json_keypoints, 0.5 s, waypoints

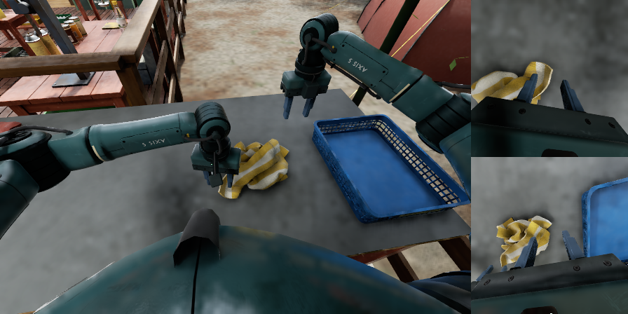R 541 -254 947, -1 -1 -100, 1 -100 1, 50. L 399 -9 848, -1 -1 -100, 29 96 -1, 46. Base. Head -8 50. Camera 105 -11 1300, 64 -9 -77, -14 -99 0
{"right": {"points": [541.4, -253.0, 1066.7, 540.3, -219.0, 946.4, 541.0, -288.9, 947.0]}, "left": {"points": [400.0, -7.7, 968.2, 408.8, 23.1, 847.9, 389.8, -40.6, 848.5]}, "base": [0.0, 0.0, 0.000], "head": [-0.141, 0.874]}

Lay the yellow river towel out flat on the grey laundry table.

{"right": {"points": [541.5, -253.3, 1066.8, 540.4, -219.3, 946.5, 541.1, -289.2, 947.1]}, "left": {"points": [398.9, -8.0, 931.9, 407.4, 22.9, 811.6, 388.8, -41.0, 812.3]}, "base": [0.0, -0.1, 0.000], "head": [-0.140, 0.874]}
